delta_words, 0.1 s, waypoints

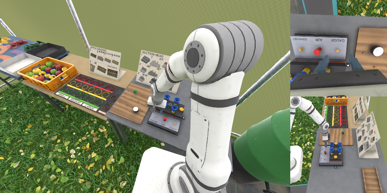R 73 629 393, 1 100 0, -96 1 29, 59. Base. Camera 737, 0 76 64, 100 0 0

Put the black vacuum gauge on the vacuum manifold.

R left 69 down 3 away 33 ccw 9 tipleft 1 B499500500
